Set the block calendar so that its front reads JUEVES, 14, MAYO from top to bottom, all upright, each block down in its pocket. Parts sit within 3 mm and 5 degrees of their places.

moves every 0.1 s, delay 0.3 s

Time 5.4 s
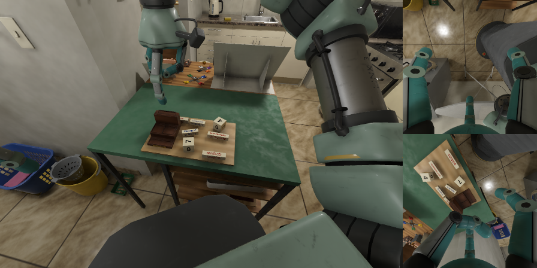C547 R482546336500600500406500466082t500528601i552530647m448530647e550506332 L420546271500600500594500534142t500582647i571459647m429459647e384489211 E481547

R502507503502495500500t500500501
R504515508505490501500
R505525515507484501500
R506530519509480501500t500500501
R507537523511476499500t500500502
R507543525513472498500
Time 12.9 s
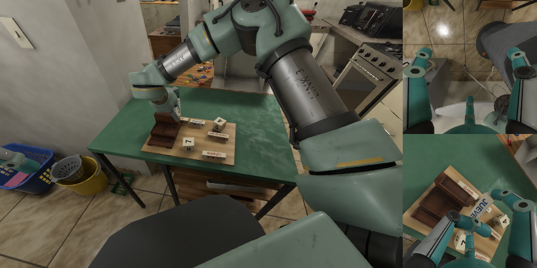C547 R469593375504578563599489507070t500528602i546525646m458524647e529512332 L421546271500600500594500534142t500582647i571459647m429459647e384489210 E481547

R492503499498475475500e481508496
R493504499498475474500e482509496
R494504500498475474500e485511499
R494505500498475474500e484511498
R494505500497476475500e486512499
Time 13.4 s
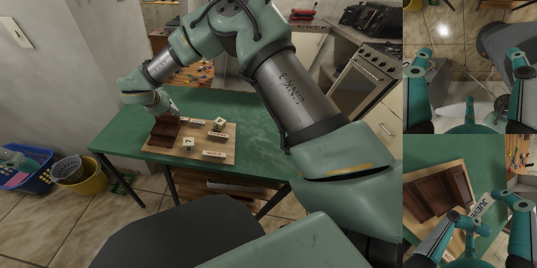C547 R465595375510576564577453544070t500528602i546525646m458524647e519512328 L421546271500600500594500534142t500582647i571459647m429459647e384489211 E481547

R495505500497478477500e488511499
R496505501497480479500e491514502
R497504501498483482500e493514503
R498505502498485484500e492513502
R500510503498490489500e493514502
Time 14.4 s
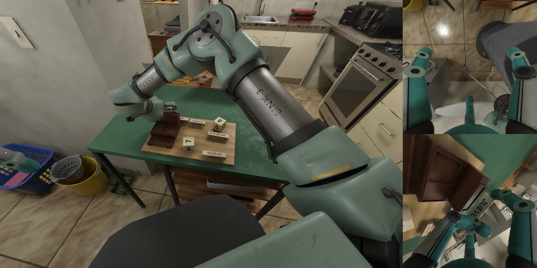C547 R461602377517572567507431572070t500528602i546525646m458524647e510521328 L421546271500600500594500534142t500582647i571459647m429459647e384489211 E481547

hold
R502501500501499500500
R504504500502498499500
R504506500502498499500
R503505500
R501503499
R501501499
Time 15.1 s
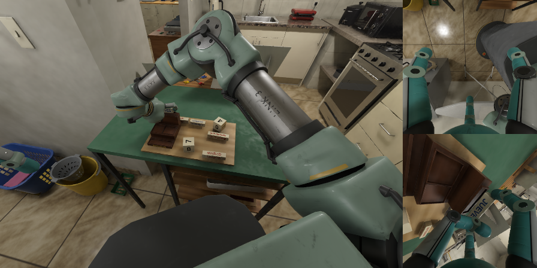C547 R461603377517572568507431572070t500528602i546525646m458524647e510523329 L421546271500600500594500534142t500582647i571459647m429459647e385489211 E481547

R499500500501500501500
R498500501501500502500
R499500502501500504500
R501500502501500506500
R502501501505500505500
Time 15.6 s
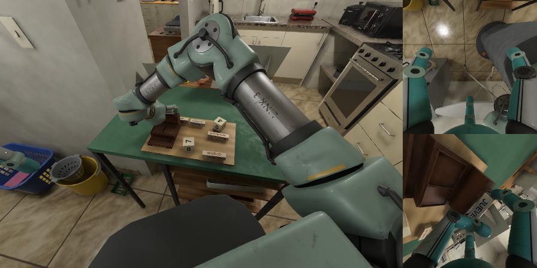C547 R461606377516571569505430571070t500528602i546525646m458524647e510524329 L421546271500600500594500534142t500582647i571459647m429459647e384489211 E481547

R503503500509500502500
R502504499513500499500
R502505499514500498500
R501504498512500498500
R502504498508500499500
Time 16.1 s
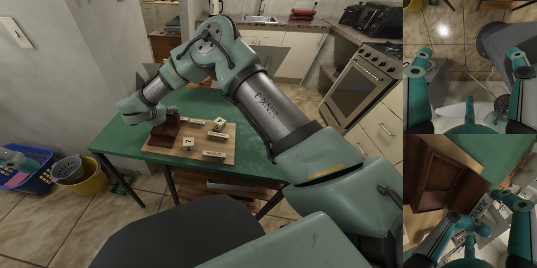C547 R460606378512569572510427568070t500528602i546525646m457524647e510525329 L421546271500600500594500534142t500582647i571459647m429459647e384489211 E481547

hold
R502500499500500500500
hold
hold
hold
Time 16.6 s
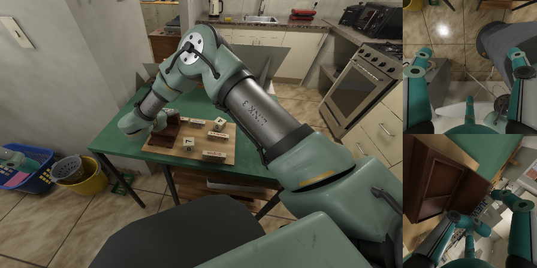C547 R461609378513555582508417555070t500528602i546526646m457524647e504527327 L421546271500600500594500534142t500582647i571459647m429459647e385489211 E481547

hold
hold
hold
hold
hold
hold
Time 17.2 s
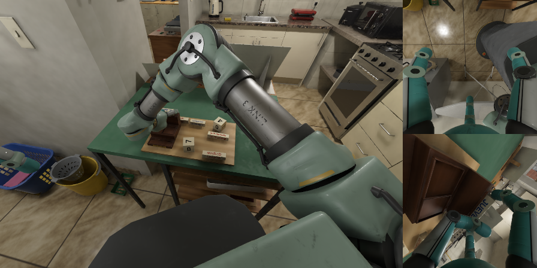C547 R461609378514556582508417555070t500528602i546526646m458524647e504527327 L421546271500600500594500534142t500582647i571459647m429459647e385489211 E481547

Ri507504500m492505500
Ri508505499
Ri508505499m492505500
R502499500i504502500m494504500
Ri500500501m497502500
Rt500500499i498499501m499500500
hold
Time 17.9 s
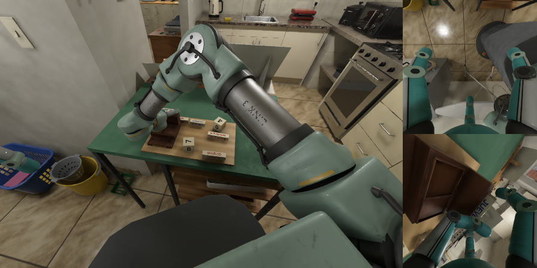C547 R461609378514556582508417555082t500528602i553531646m450529647e504527327 L421546271500600500594500534142t500582647i571459647m429459647e385489211 E481547

Rt500499499
Rt500499499
Rt500499499
Rt500500498
Rt500500498
hold
R501497499
R501487499t500501501
R504477499500500501500
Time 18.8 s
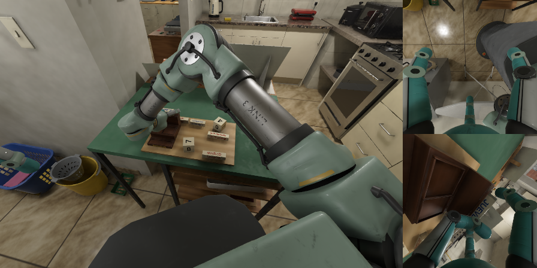C547 R461609378514556582508417555082t500527599i552530647m448530647e505527327 L421546271500600500594500534142t500582647i571459647m429459647e385489211 E481547

R515473499498503502500t500501502
R529479498495506503500t500501502
R548492499491511505500
R562504500489514506500t500499499
R571511501488517507500t500499499
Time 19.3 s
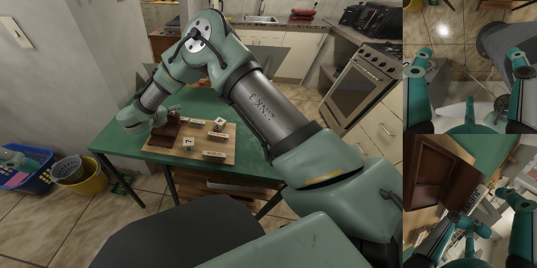C547 R464602378514557581510418556083t500528601i552530647m448530647e507522326 L421546271500600500594500534142t500582647i571459647m429459647e385489211 E481547

R573513500487518506500t500499499e560503521
R571512500488518505500t500500499
R567512500489517505500e560510515
R561511500490515504500t500500501e556514512 L501499499
R554510500491514503500t500500502e549515509
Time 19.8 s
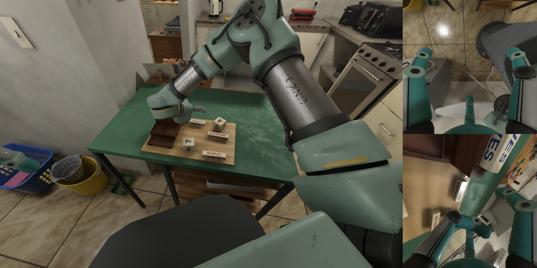C547 R492605378525572565531430565082t500527600i552530647m448530647e528518334 L421546271500600500594500534142t500582647i571459647m429459647e384489211 E481547

R544510501493511502500t500500501
R533511501495509501500t500500498
R520508500t500500499
Rt500500499
Rt500500499
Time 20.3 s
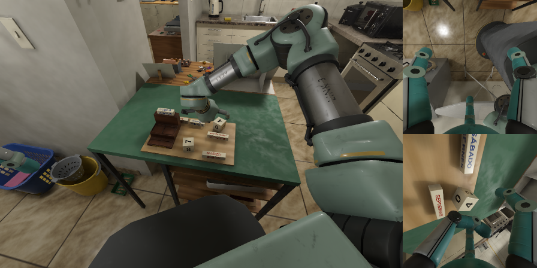C547 R516611379533581548548442565082t500528601i552530647m448530647e552522339 L420546271500600500594500534142t500582647i571459647m429459647e384489210 E481547

Rt500500499
Rt500500501
hold
Rt500500502
Rt500501502
R500498499
hold
Rt500499499
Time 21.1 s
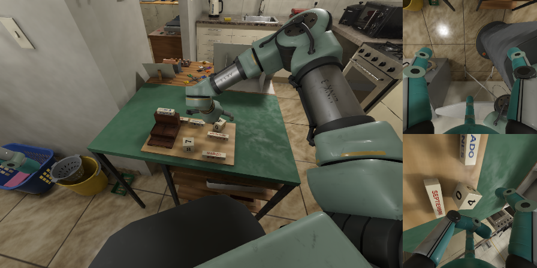C547 R519613379535582546550443565083t500528600i552530647m448530647e556524340 L420546271500600500594500534142t500582647i571459647m429459647e384489210 E481547

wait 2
Rt500500499
R501505499500501500500
R502517499
R502526499500502500500
R502528499t500499499
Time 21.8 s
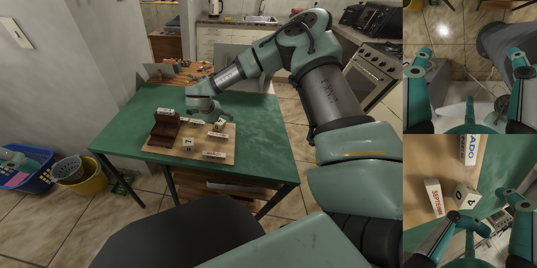C547 R519612379535582546550443565082t500528601i552530647m448530647e555523340 L420546271500600500594500534142t500582647i571459647m429459647e384489211 E481547

R501520499
R501510499
Rt500500498
Rt500500499
hold
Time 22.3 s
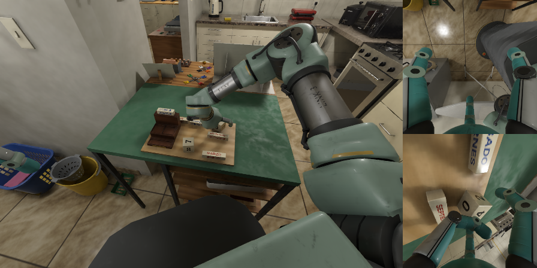C547 R520622379536582545551443564082t500527599i552530647m448530647e553530341 L420546271500600500594500534142t500582647i571459647m429459647e384489210 E481547

Rt500500501
Ri492496500m508496500
Rt500501502
Rt500501502i492496500m508496500
Rt500501502i493496500m506496500
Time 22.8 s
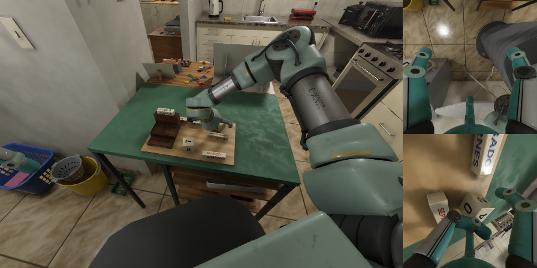C547 R520623379536582545551443564082t500527598i552530647m448530647e553531342 L420546271500600500594500534142t500582647i571459647m429459647e384489210 E481547

Rt500501502i494496500m506497500
R501499499i494497501m505497501
Rt500500501i495497501m505497501
Ri495497501m505497501
Ri494497500m506497500
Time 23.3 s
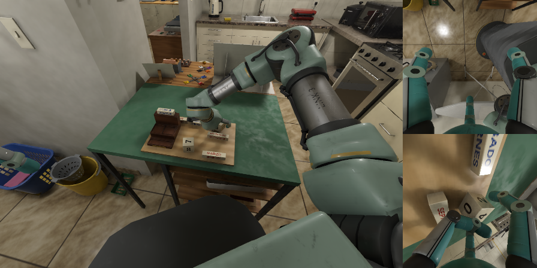C547 R520623379536582545551443564066t500528602i541523647m459524647e553531342 L420546271500600500594500534142t500582647i571459647m429459647e384489210 E481547

Ri494496500m506497500
Ri494496500m506497500
Ri494496500m505497500
Ri494497499m505496499
Ri494497499m505496499
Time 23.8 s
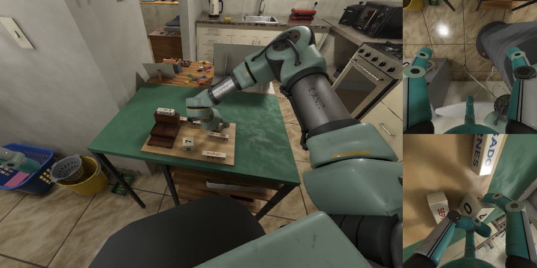C547 R520623379536582545551443564054t500528602i533519648m467520648e553531342 L420546271500600500594500534142t500582647i571459647m429459647e384489210 E481547

Ri493497498m506497499
Ri494497499
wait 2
Ri494498499
R501494499
R500484499
R497476498502504503500
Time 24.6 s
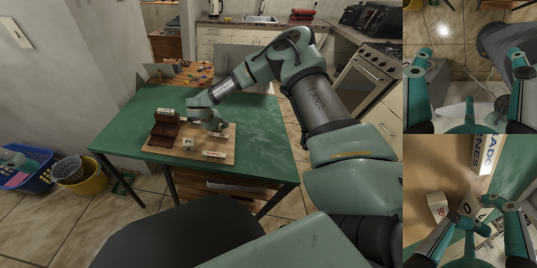C547 R520623379536582545551443564047t500528602i529516648m471516648e553531342 L420546271500600500594500534142t500582647i571459647m429459647e384489210 E481547

R490475497506510507500
R484479495510516512500
R478482494513520515500
R475483493515523518500
R474484492516525519500
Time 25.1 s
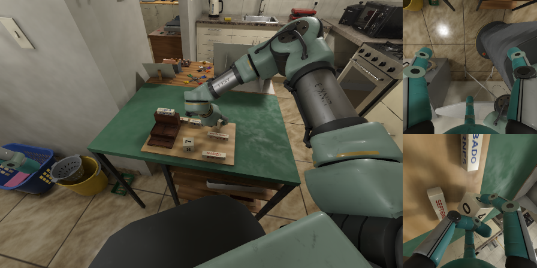C547 R517616378535582546559443558047t500528602i529515648m470515648e554527341 L420546271500600500594500534142t500582647i571459647m429459647e384489210 E481547

R474487492515525520500
R475490492515525521500
R475492493515525521500
R475494492514525522500
R475495492514525522500
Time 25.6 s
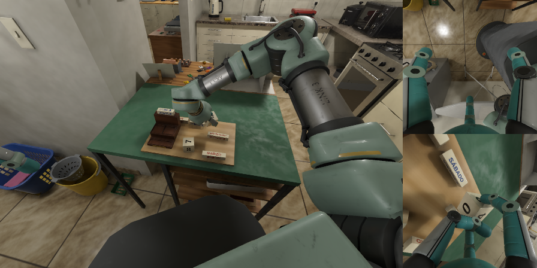C547 R506609375529580552588456519047t500528602i528515648m470515648e550526341 L420546271500600500594500534142t500582647i571459647m429459647e384489210 E481547

R476495492513524523500
R477494492513524523500
R478494492513524524500e485507500
R478494492512524525500e482501498
R478493492512524525500e481498497
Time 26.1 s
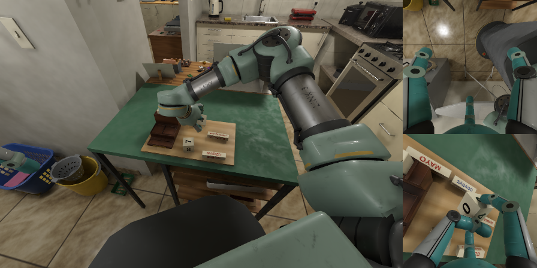C547 R494607372524578559596489476047t500528602i528515648m470515648e544530341 L421546271500600500594500534142t500582647i571459647m429459647e384489210 E481547

R478492491511524525500e482498497
R478491491511523525500e483499497
R479491491510523526500e481494495
R480491491510523527500e483494495
R480491490510523527500e481493494
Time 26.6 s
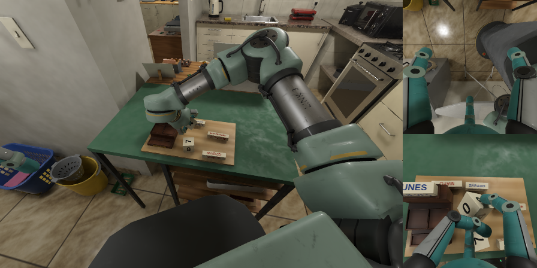C547 R484604369518574564577530444047t500528602i528515648m470515648e538531341 L421546271500600500594500534142t500582647i571459647m429459647e384489210 E481547

R480492489509522527500e482494494
R480492489508522527500e481493493
R481492489508521528500e482494493
R482493490507520527500e483494493
R483494491506518525500e484497494
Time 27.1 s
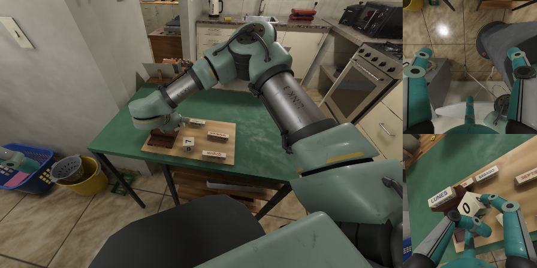C547 R474601365511570570534563431047t500528602i528515648m470515648e529528338 L421546271500600500594500534142t500582647i571459647m429459647e384489211 E481547

R487498496505515521500e486499495
R492506504504512516500e491506499
R497513512503507511500e497513503
R502517517
R504515515500501502500
